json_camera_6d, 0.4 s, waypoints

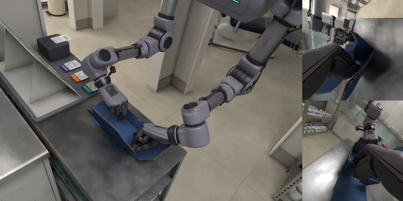R -123 59 891, 2 82 57, 76 36 -55, 0, tips 15 40 124, 21 52 125, 5 54 126, -12 43 55, -28 40 51. L -46 165 788, -67 70 27, 60 71 -36, 0, tips 13 -41 123, 21 -53 125, 5 -52 125, -12 -42 56, -28 -39 51. Base. Camera 697, 15 -72 -68
{"right": {"position": [-0.123, 0.059, 0.891], "rotation": [0.655, -0.440, 0.614, 0.755, 0.360, -0.548], "gripper": 0.000, "thumb": [0.015, 0.040, 0.124], "index": [0.021, 0.052, 0.125], "middle": [0.005, 0.054, 0.126], "ring": [-0.012, 0.043, 0.055], "little": [-0.028, 0.040, 0.051]}, "left": {"position": [-0.046, 0.165, 0.788], "rotation": [0.440, 0.078, 0.895, 0.603, 0.713, -0.358], "gripper": 0.000, "thumb": [0.013, -0.041, 0.123], "index": [0.021, -0.053, 0.125], "middle": [0.005, -0.052, 0.125], "ring": [-0.012, -0.042, 0.056], "little": [-0.028, -0.039, 0.051]}, "base": [0.000, 0.000, 0.000]}

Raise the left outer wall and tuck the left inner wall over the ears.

{"right": {"position": [-0.127, 0.063, 0.894], "rotation": [0.671, -0.551, 0.496, 0.730, 0.376, -0.571], "gripper": 0.000, "thumb": [0.018, 0.051, 0.120], "index": [0.020, 0.042, 0.121], "middle": [0.005, 0.050, 0.124], "ring": [-0.012, 0.043, 0.055], "little": [-0.028, 0.040, 0.051]}, "left": {"position": [-0.042, 0.173, 0.805], "rotation": [0.449, 0.067, 0.891, 0.603, 0.713, -0.357], "gripper": 0.000, "thumb": [0.019, -0.067, 0.111], "index": [0.020, -0.036, 0.117], "middle": [0.005, -0.037, 0.116], "ring": [-0.012, -0.043, 0.056], "little": [-0.028, -0.040, 0.051]}, "base": [0.000, 0.000, 0.000]}
